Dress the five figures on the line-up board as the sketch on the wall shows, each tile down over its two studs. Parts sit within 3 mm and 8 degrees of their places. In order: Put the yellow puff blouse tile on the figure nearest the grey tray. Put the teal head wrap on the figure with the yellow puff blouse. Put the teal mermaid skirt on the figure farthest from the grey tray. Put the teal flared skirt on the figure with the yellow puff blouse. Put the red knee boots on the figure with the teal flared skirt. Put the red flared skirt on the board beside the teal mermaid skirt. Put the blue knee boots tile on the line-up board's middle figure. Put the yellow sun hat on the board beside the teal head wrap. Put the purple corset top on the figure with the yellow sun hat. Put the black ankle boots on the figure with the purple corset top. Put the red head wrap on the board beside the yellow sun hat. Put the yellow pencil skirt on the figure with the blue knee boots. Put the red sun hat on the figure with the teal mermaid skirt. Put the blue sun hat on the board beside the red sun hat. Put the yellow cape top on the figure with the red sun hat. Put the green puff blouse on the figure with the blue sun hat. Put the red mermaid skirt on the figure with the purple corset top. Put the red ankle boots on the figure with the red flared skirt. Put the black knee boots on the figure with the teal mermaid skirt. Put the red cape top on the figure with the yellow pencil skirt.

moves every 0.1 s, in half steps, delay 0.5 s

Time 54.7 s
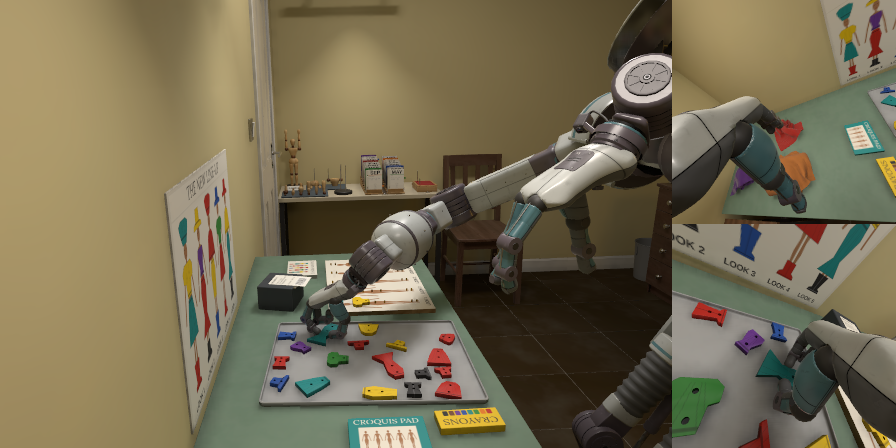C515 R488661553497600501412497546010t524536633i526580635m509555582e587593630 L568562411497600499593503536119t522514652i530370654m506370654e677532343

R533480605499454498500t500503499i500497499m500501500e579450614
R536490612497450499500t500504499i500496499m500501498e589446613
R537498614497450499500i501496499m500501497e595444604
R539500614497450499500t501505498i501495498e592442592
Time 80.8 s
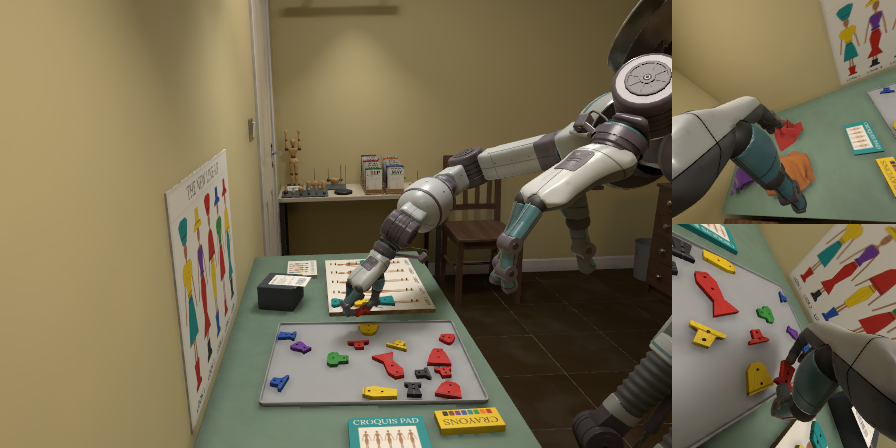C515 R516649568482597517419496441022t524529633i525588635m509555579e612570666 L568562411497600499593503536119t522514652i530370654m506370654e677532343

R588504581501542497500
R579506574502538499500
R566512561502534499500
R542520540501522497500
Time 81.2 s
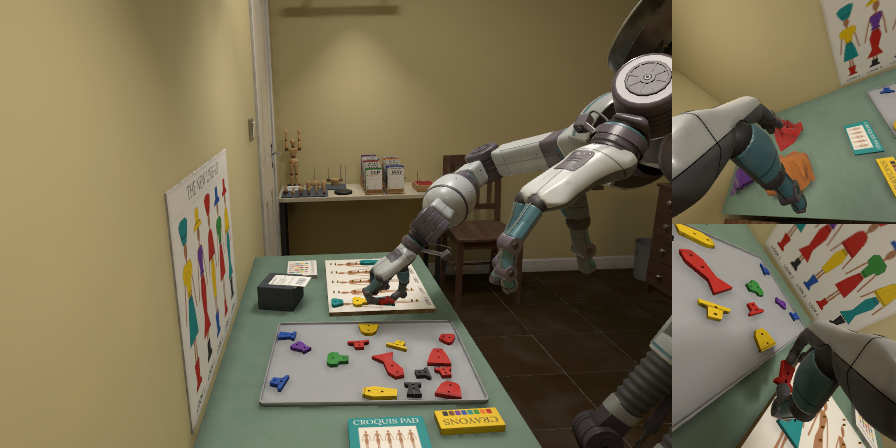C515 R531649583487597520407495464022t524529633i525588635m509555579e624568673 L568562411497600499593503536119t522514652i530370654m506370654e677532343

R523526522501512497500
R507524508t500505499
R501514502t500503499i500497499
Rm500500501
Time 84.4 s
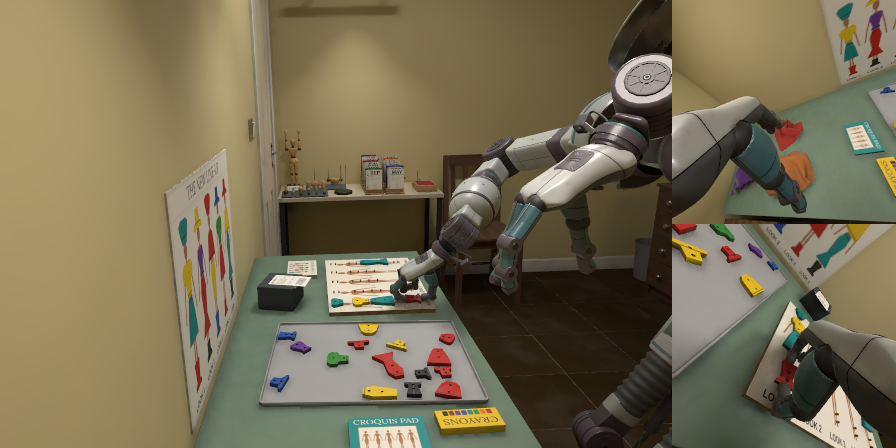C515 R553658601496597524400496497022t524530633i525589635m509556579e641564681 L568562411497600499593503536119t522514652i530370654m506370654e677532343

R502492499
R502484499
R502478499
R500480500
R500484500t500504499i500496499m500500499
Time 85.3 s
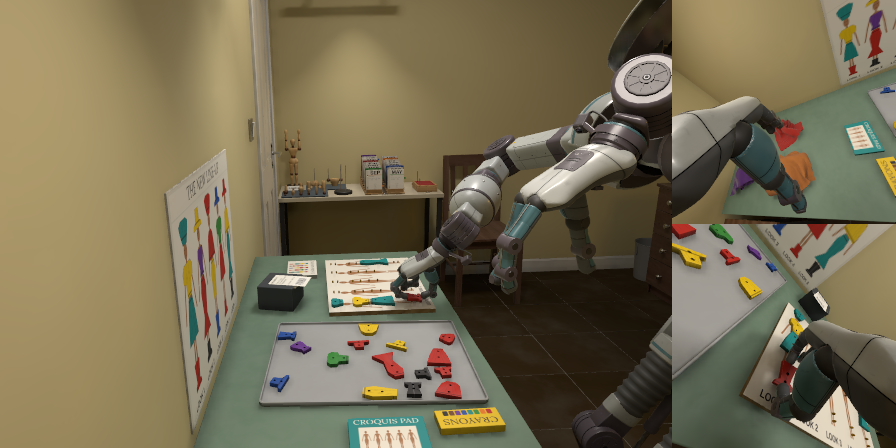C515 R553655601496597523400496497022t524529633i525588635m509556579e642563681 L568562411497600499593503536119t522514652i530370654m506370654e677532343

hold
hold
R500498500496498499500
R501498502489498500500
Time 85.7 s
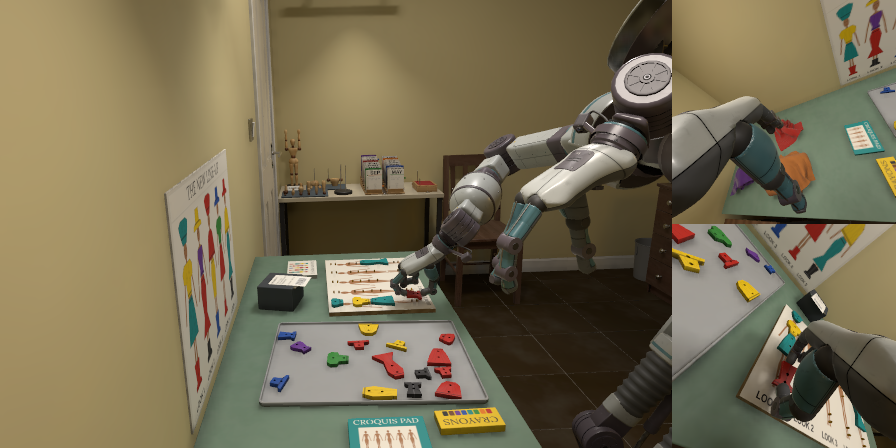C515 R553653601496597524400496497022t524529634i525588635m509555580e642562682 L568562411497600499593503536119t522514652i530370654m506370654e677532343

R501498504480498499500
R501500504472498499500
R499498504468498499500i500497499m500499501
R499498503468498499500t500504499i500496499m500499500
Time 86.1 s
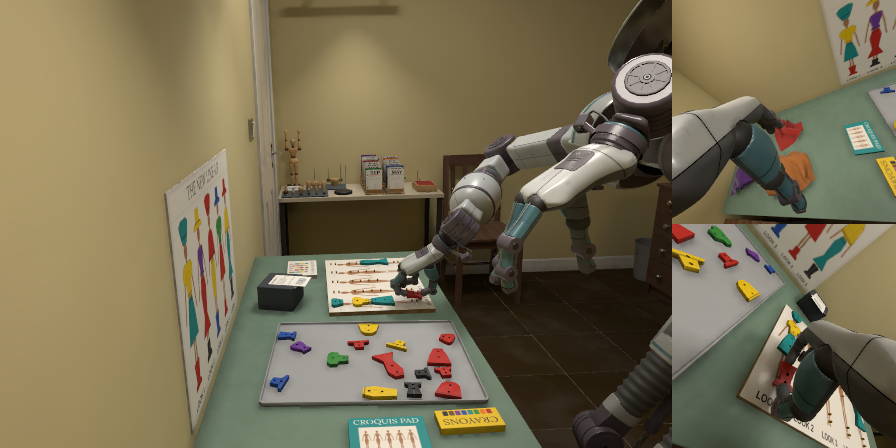C515 R553653601496597523400496497022t524529634i526588635m509556582e643562682 L568562411497600499593503536119t522514652i530370654m506370654e677532343

R499498503475498501500i500496498m500500499
R499500503481498500500t500505498i500495498m500501497
R500502500
R500504500t500503499i500498500m500500499
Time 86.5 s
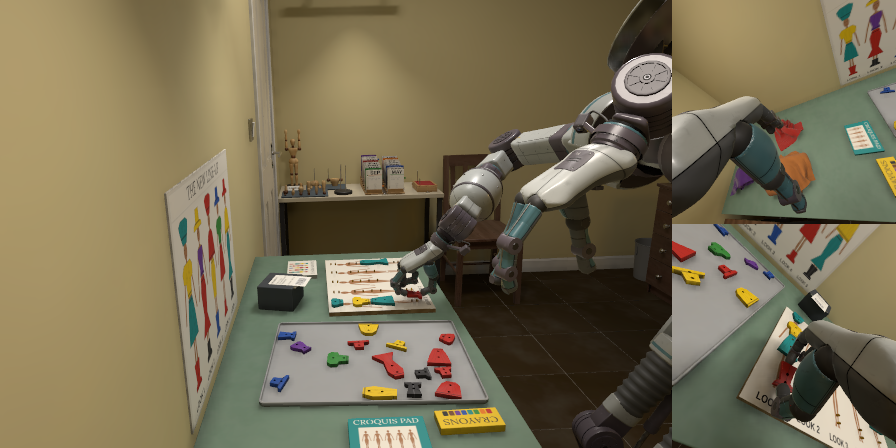C515 R553653601496599509400497496022t524529634i526588635m509555582e647559684 L568562411497600499593503536119t522514652i530370654m506370654e677532343

Rm500500501
Rm500499502
Ri501497499
hold
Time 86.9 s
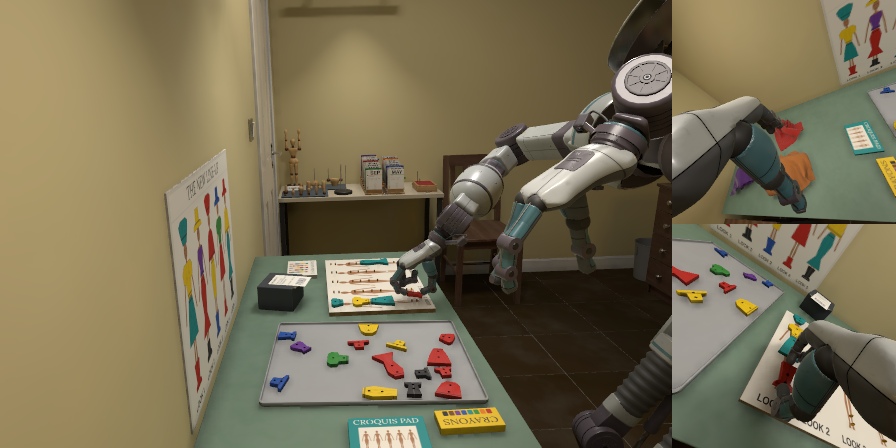C515 R553653601497600494400496495022t524529634i525587635m509556580e652554686 L568562411497600499593503536119t522514652i530370654m506370654e677532343

R500502500
hold
hold
hold
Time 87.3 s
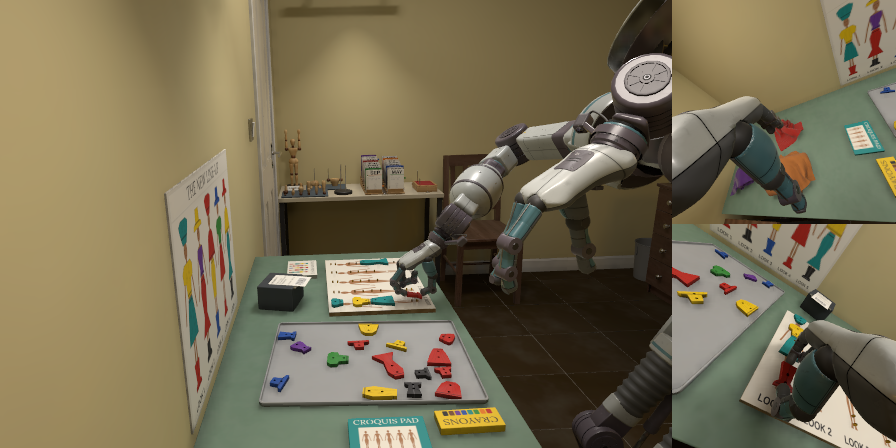C515 R553654601497600493400496495022t524529634i525588635m509555581e653554686 L568562411497600499593503536119t522514652i530370654m506370654e677532343

R500500500500506500500
R498500501500512500500
R498504501500510500500
R500508500
R500512500
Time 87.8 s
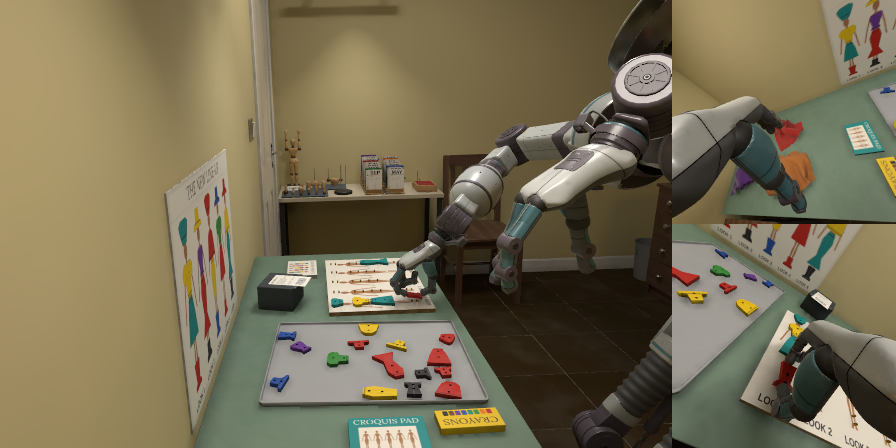C515 R553654601497600493400496495022t524529634i526587635m509555581e653554686 L568562411497600499593503536119t522514652i530370654m506370654e677532343

R500512500
R500512500
R500512500
hold
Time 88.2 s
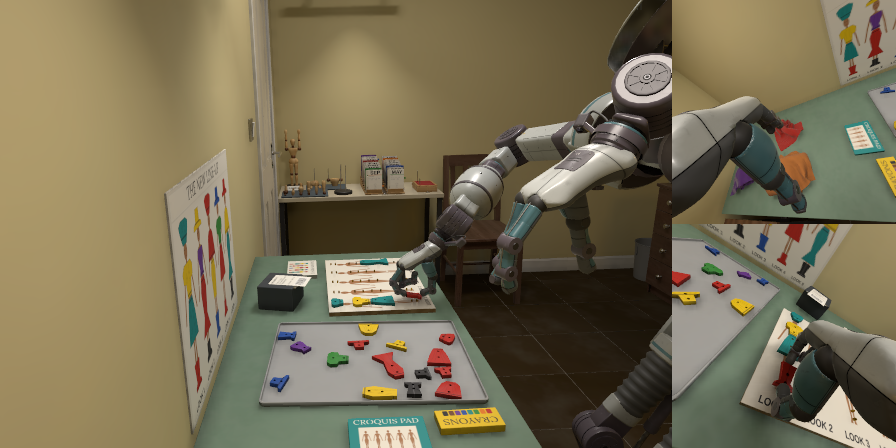C515 R553654601496600493400496501022t524529634i526587635m509555581e652555685 L568562411497600499593503536119t522514652i530370654m506370654e677532343

hold
Rt501504499m500500501
Ri500497499
Ri500496499m500501500
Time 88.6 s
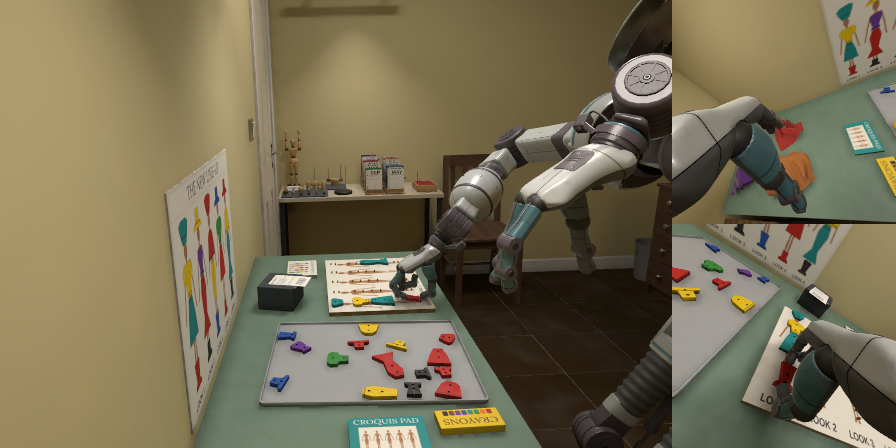C515 R553657601496600493400496501022t524529634i526588635m509555581e651557685 L568562411497600499593503536119t522514652i530370654m506370654e677532343

Rt501505499i500495499m500501498
R500502500
R500504500t501507498i501494498m500500498
Ri501493498
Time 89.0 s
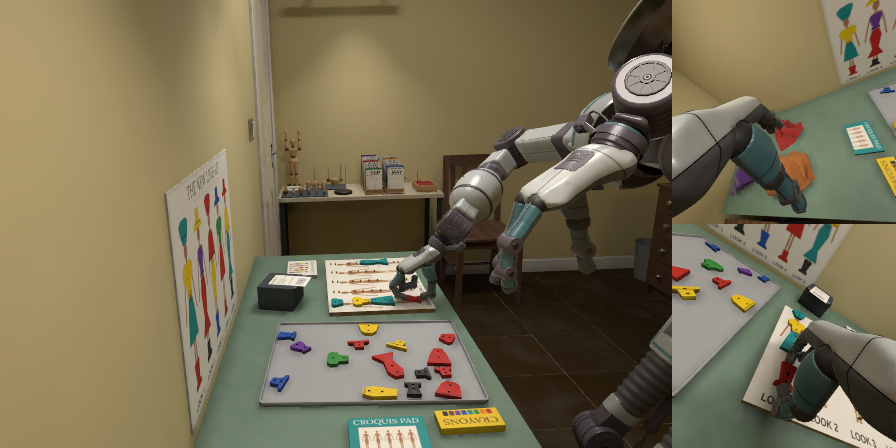C515 R553657601496600493400496501021t524529633i526588635m509555582e651557685 L568562411497600499593503536119t522514652i530370654m506370654e677532343

Rm500500499
R500504500
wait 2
R500494500
R500486500
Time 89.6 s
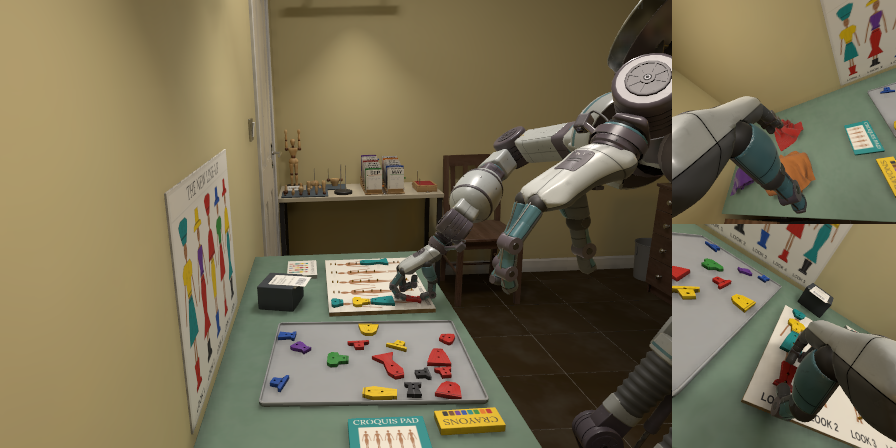C515 R553657601497600493400497501022t524529633i525588635m509556579e651557685 L568562411497600499593503536119t522514652i530370654m506370654e677532343

R500480500t501506499i501494498m500500499
R500480500t501504499i501497499
R500484500t500503499i500497499m500500501
Rm500500503
R499496498
Rm500499502
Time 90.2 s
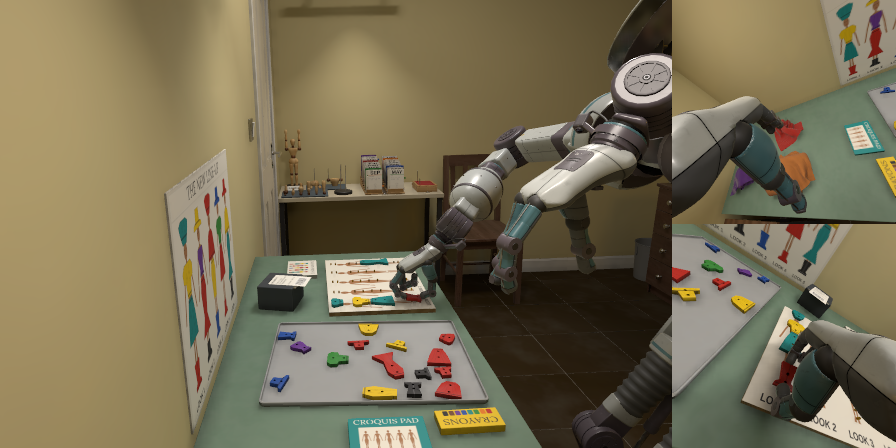C515 R553655601497600493400497501022t524529633i525587635m509556579e652556685 L567562411497600499593503536119t522514652i530370654m506370654e677532343

hold
hold
R500504500
R499508498500498500500
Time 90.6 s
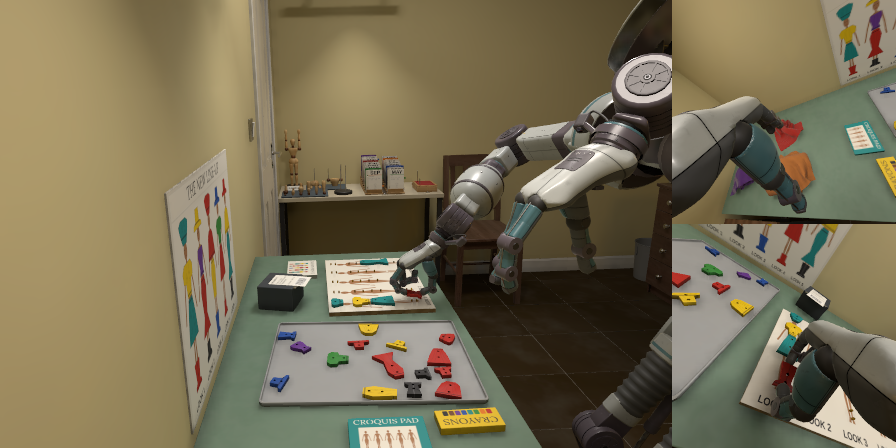C515 R553653601496600493400496501022t524529634i525587635m509556581e652555685 L568562411497600499593503536119t522514652i530370654m506370654e677532343

R499512498
R499510498
R500510500
R500512500
R500514500
R500514500
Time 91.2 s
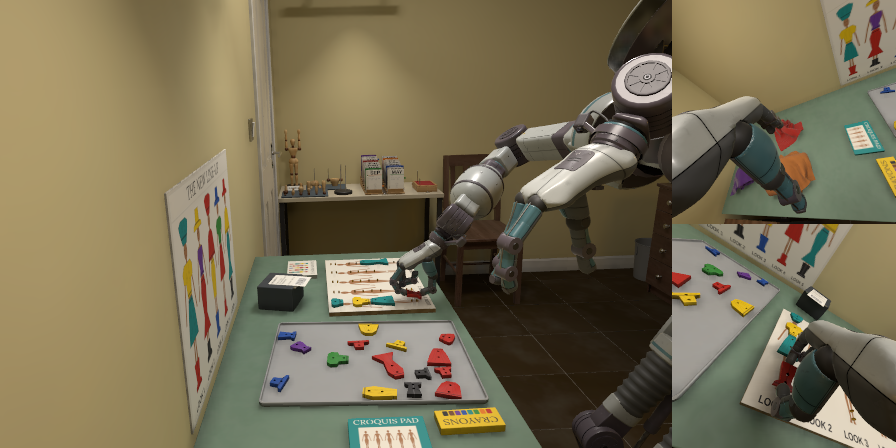C515 R553654601496600493400496500021t524529634i525587635m509555582e652556685 L568562411497600499593503536119t522514652i530370654m506370654e677532343

hold
Rt501504499m500500501
Rm500501500
Rt501505499i501495499m500501498
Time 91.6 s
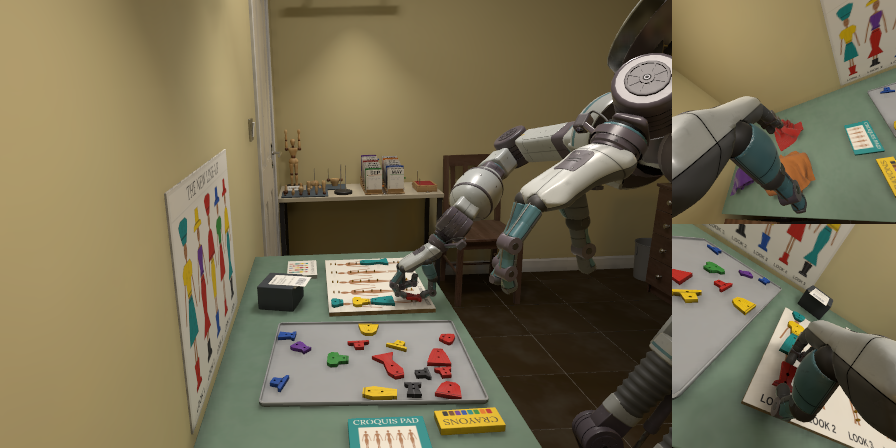C515 R553656601496600493400496500021t524529634i525587635m509555582e652556685 L568562411497600499593503536119t522514652i530370654m506370654e677532343

hold
Rt501506499i501494499m500500498
Rt501507499i501493498m500500498
R500504500
R502506499
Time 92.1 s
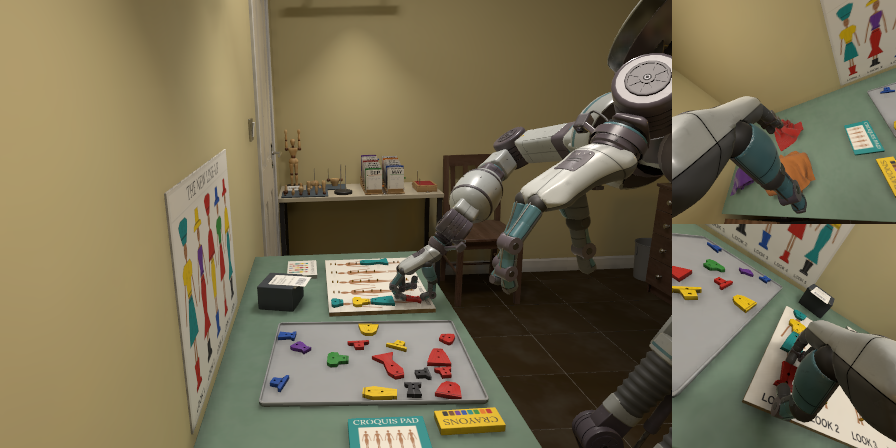C515 R553657601496600493400496500022t524529633i525588635m509555582e651557685 L568562411497600499593503536119t522514652i530370654m506370654e677532343

hold
hold
R500506500
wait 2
R500496500
R500488500
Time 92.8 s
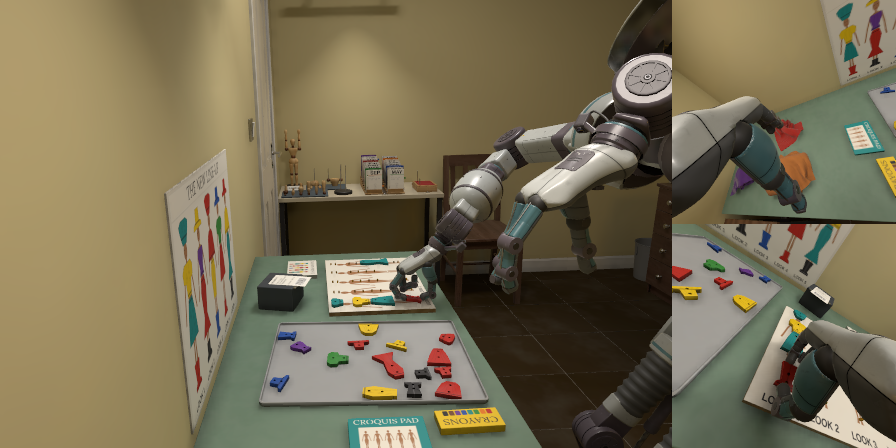C515 R553657601497600493400497500021t524529633i525587635m509556579e651557685 L568562411497600499593503536119t522514652i530370654m506370654e677532343

R500482500
R500480500t501505498i500497499
R500484500t501504499i500498500m500500501
R500490500m500500502
Rm500500503
hold
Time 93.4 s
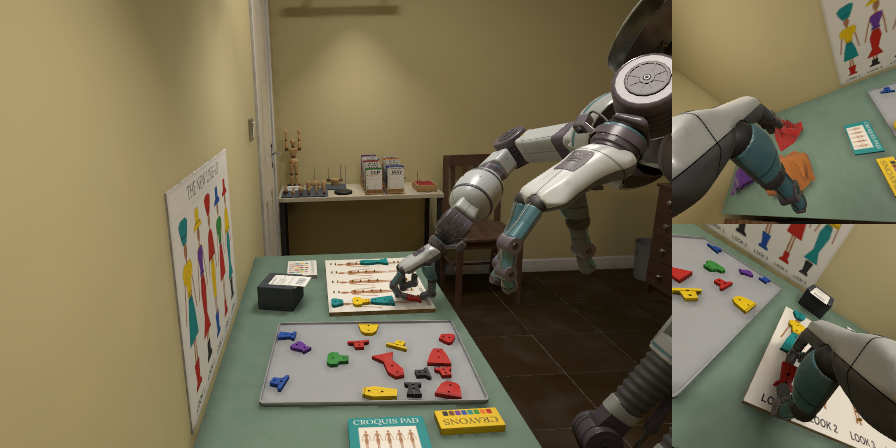C515 R553656601497600493400497500021t524529634i525586635m509556579e651557685 L567562411497600499593503536119t522514652i530370654m506370654e677532343

hold
R502502499500502500500
R504504499500504500500
R504506499500504500500
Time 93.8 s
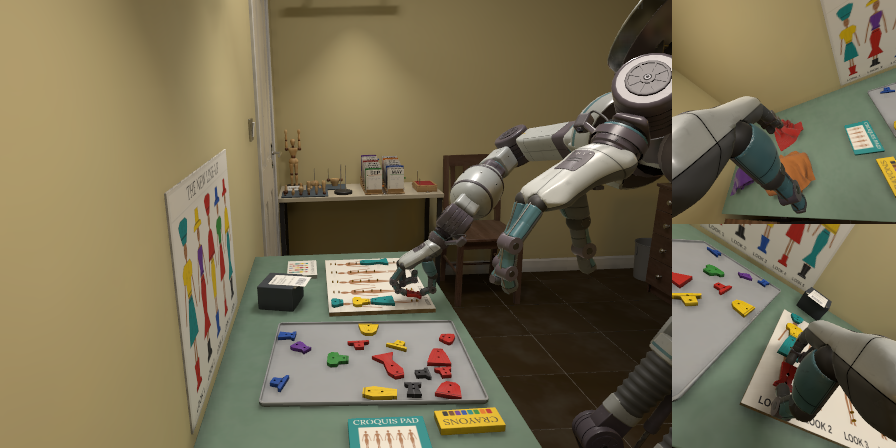C515 R553653601496600493400496500022t524529634i525587635m509555580e652555685 L568562411497600499593503536119t522514652i530370654m506370654e677532343

R502508499
R500510500
R500512500
R500514500
R500512500e493500498
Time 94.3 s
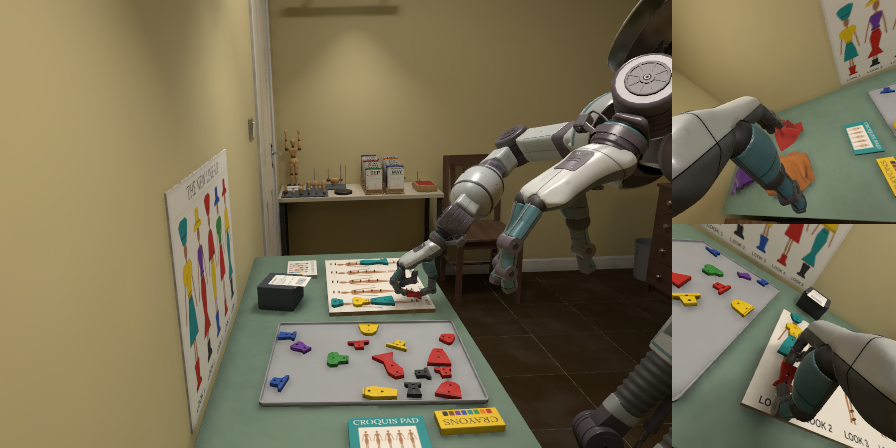C515 R553653601496600493400496501022t524529634i525587635m509556582e652555685 L568562411497600499593503536119t522514652i530370654m506370654e677532343

R501508502
Rt500503499
R501504502t500504499i501495499m500500499
R501504502t500504498m500500498
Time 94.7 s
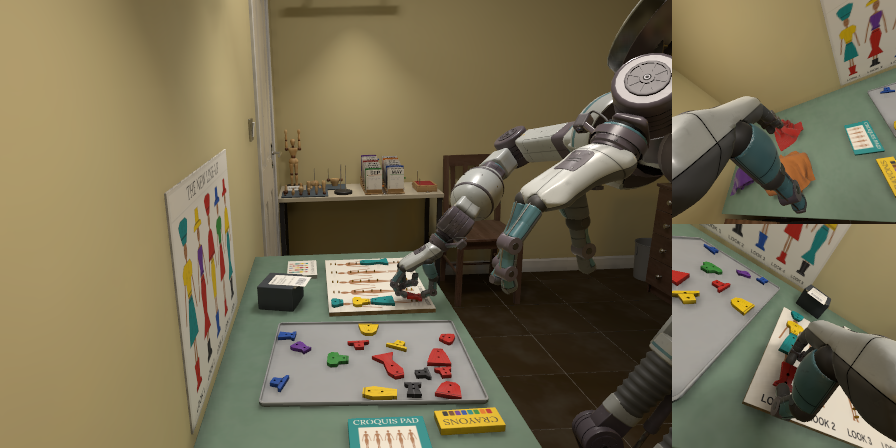C515 R553655601496600493400496502022t524529634i525587635m509556582e652556685 L568562411497600499593503536119t522514652i530370654m506370654e677532343

Rt500505498i501494498
Ri501493498m500500498
Rt501506498
hold
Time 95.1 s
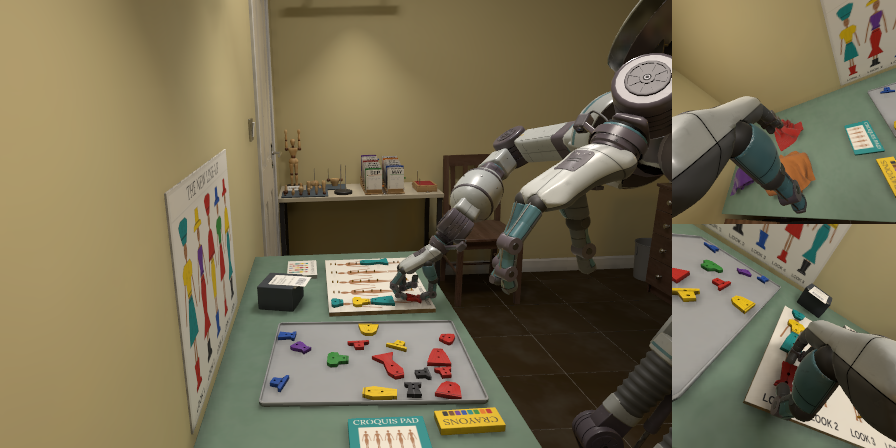C515 R553657600496600493400496502021t525530634i525588635m509556582e651556685 L568562410497600499593503536119t522514652i530370654m506370654e677532343

R502502499
R502504499
hold
hold
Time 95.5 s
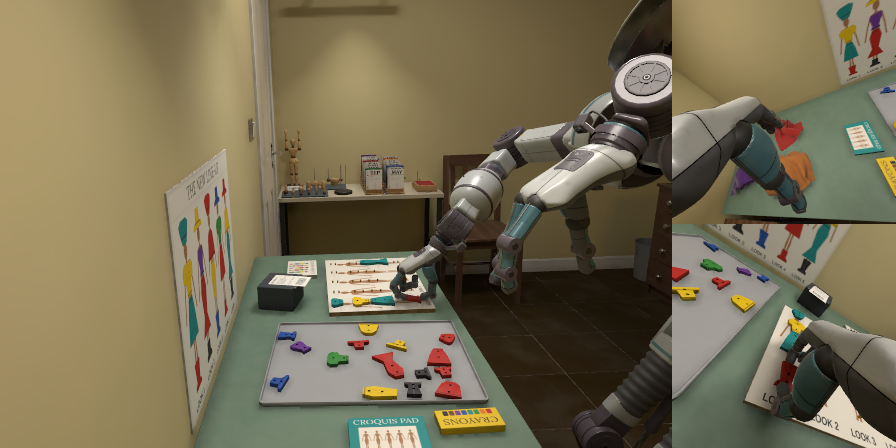C515 R553657601496600493400496502021t524530633i525588635m509556580e651557685 L567562411497600499593503536119t522514652i530370654m506370654e677532343

hold
R500492500
R500484500
R500478500
R500480500t500504499i500496499
R500486500t500503499i500497499
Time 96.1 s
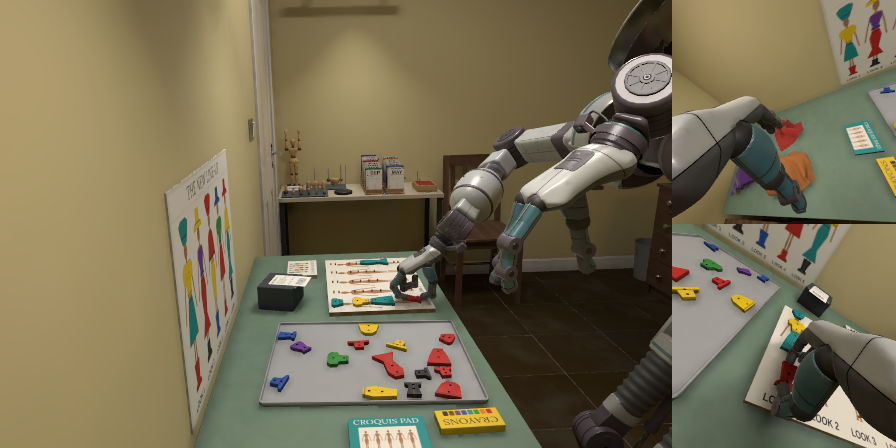C515 R553657601496600493400496502021t524530633i525588635m509556579e651557685 L568562411497600499593503536119t522514652i530370654m506370654e677532343

R500492500m500500502
hold
Rm500499503
hold
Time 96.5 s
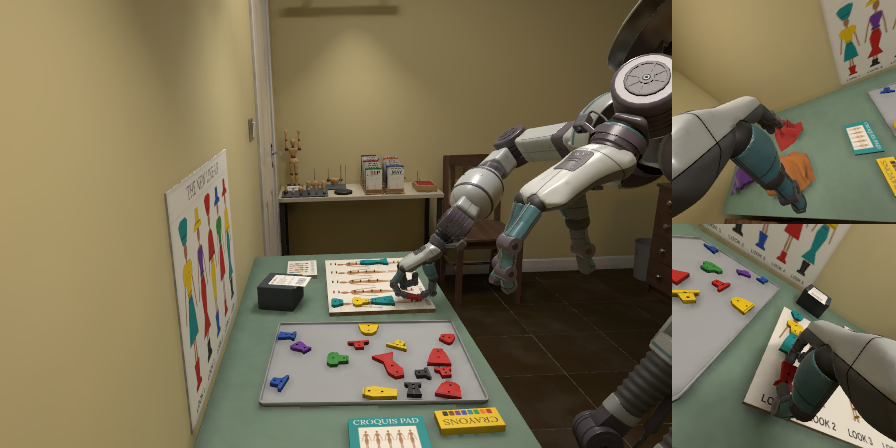C515 R553654601496600493400496502021t525530633i525587635m509556579e652555685 L568562411497600499593503536119t522514652i530370654m506370654e677532343

hold
R500502500497500492500
R498504501496502484500
R496504499494502479500
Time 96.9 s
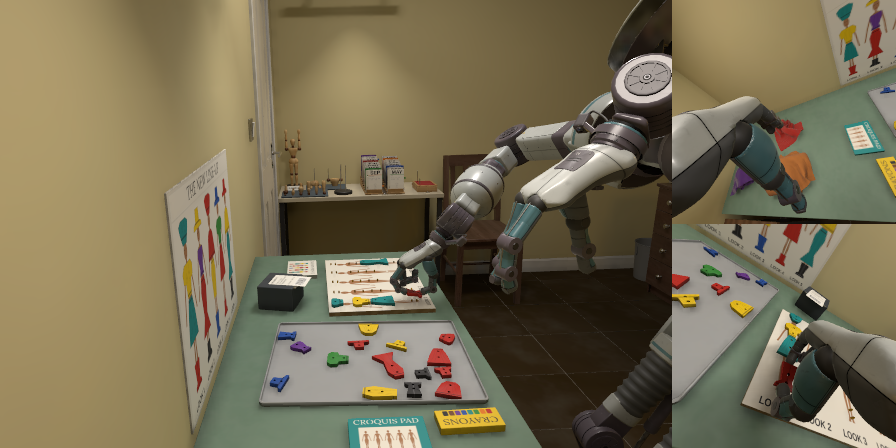C515 R553653601496600493400496502022t524529634i525587635m509556580e652555685 L568562411497600499593503536119t522514652i530370654m506370654e677532343

R496504499494500479500
R496504501494500479500
R498504501495500480500i500498500
hold
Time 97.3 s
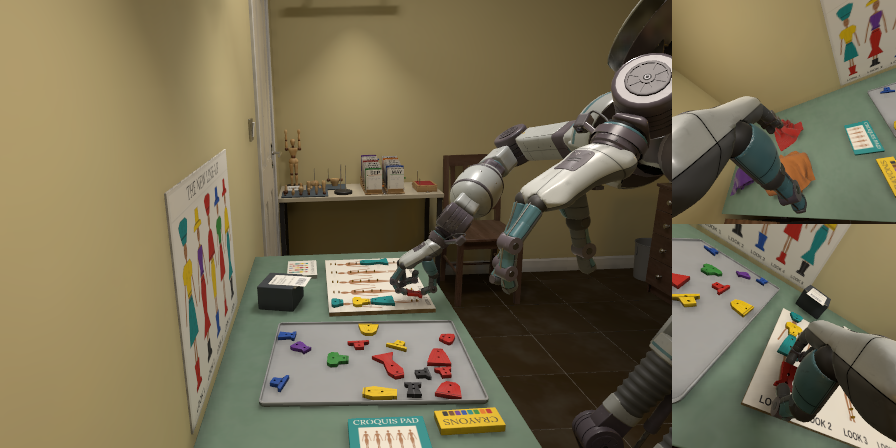C515 R553653601499600492400499502021t524529634i525587635m509555582e652555685 L568562411497600499593503536119t522514652i530370654m506370654e677532343

R500500500499500496500
hold
hold
hold
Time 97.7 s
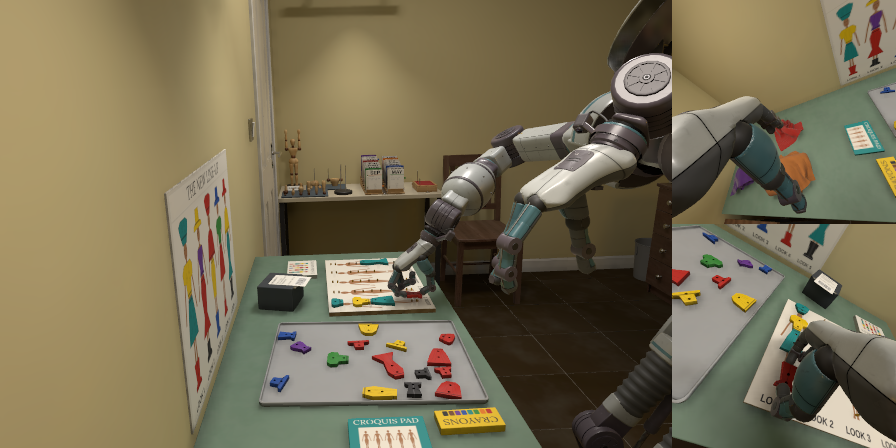C515 R553654601514598489401514503021t524529634i525587635m509555582e649555684 L568562411497600499593503536119t522514652i530370654m506370654e677532343

R498502501499500498500
R496504501501500496500
hold
R498504501
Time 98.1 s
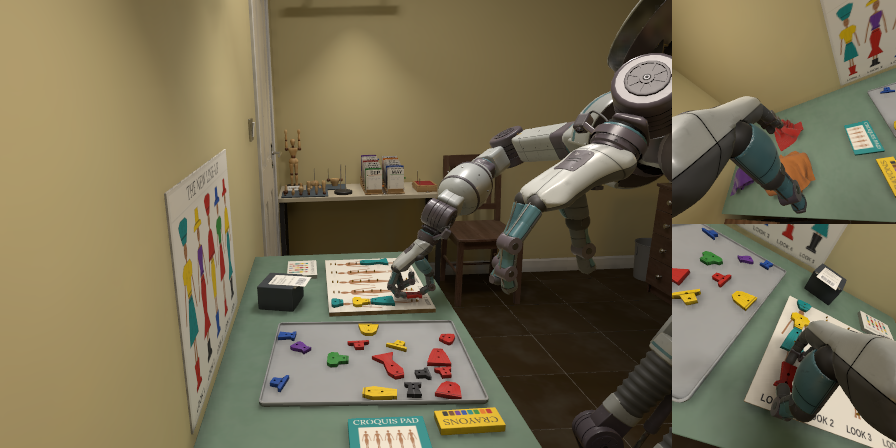C515 R553654601517598488402517502021t524529633i525588635m509555582e647556684 L568562411497600499593503536119t522514652i530370654m506370654e677532343

R500506500
R502508499
R500508500
R500510500
R500512500
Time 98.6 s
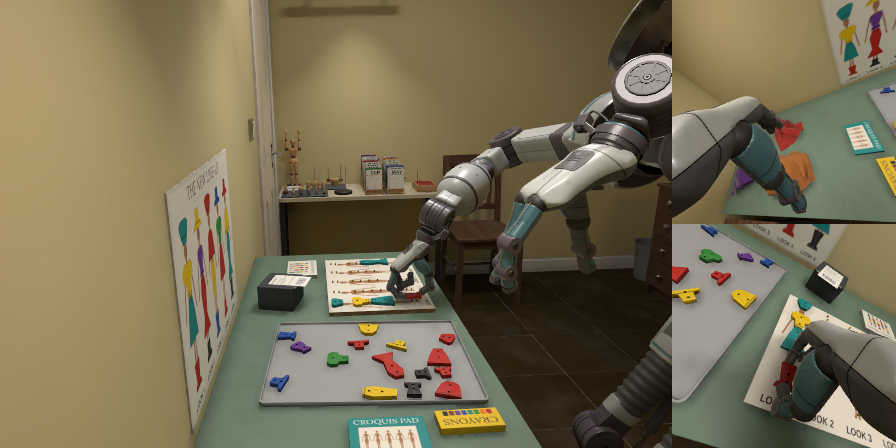C515 R553654601519597488402519502021t524529633i525588635m509555582e646556684 L568562411497600499593503536119t522514652i530370654m506370654e677532343

R500512500
hold
Rt500504499i501497499
Rt500505499i501496499m500501499
